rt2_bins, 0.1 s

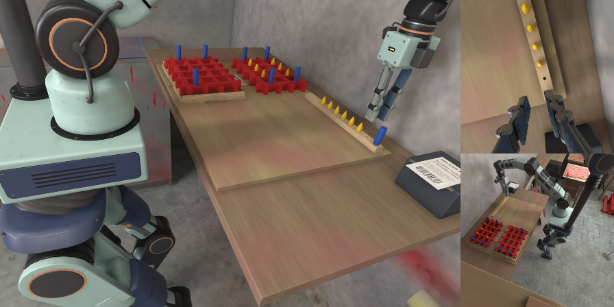R 660 -72 975, -1 -1 -100, 100 0 -1, 26. Base. Camera 64 -506 1273, 35 73 -59, 93 -36 10

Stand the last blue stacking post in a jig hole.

0 132 125 128 128 128 128 207 128 128 128
